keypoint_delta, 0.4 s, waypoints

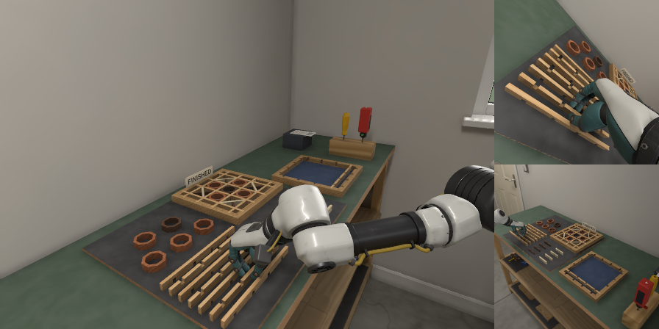R -7 438 495, 0 99 12, -83 -7 55, 10, tips 15 34 124, 23 59 125, 6 59 125, -10 40 66, -21 39 60. Base. Camera 469, -1 36 93, 100 2 0

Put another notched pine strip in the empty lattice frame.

R500501501496499502503500497t500503500i499499500m500499501r500499500l499500500 B500500500
